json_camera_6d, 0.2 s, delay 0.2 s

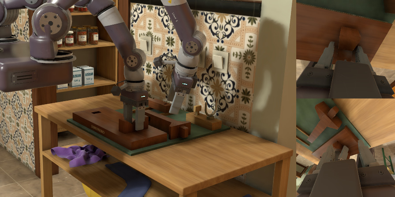R 81 17 1489, -25 82 52, 6 55 -83, 61. L -49 86 1572, -3 96 26, 62 22 -75, 55. Base. Camera 1445, 3 -96 -27
{"right": {"position": [0.081, 0.017, 1.489], "rotation": [0.966, 0.178, 0.188, 0.062, 0.548, -0.834], "gripper": 0.061}, "left": {"position": [-0.049, 0.086, 1.572], "rotation": [0.786, -0.142, 0.602, 0.618, 0.223, -0.754], "gripper": 0.055}, "base": [0.000, 0.000, 0.000]}

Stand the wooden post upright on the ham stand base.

{"right": {"position": [0.067, -0.012, 1.498], "rotation": [0.939, 0.039, 0.343, 0.289, 0.455, -0.843], "gripper": 0.061}, "left": {"position": [-0.047, 0.037, 1.570], "rotation": [0.714, -0.126, 0.688, 0.699, 0.166, -0.695], "gripper": 0.055}, "base": [0.000, 0.000, 0.000]}
